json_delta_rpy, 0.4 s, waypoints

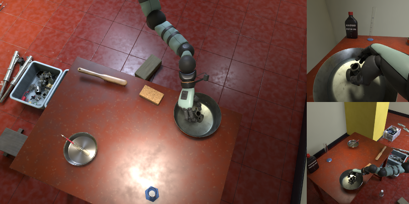R 510 537 69, 16 58 -80, 98 -15 9, 52, tips 15 12 124, 23 79 125, 5 79 125, -11 40 63, -27 38 58. Base. Camera 926 473 1087, -36 -13 -92, -35 93 1

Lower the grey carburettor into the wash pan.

{"arm": {"position": {"x": -0.4, "y": 0.9, "z": 5.9}, "grip": 0.55, "thumb": {"thumb_x": 0.2, "thumb_y": 0.4, "thumb_z": 0.1}, "index": {"index_x": 0.1, "index_y": 0.8, "index_z": 0.0}, "middle": {"middle_x": 0.0, "middle_y": 0.4, "middle_z": -0.2}, "ring": {"ring_x": -0.1, "ring_y": -0.5, "ring_z": 1.9}, "little": {"little_x": 0.1, "little_y": -0.2, "little_z": 1.8}}}
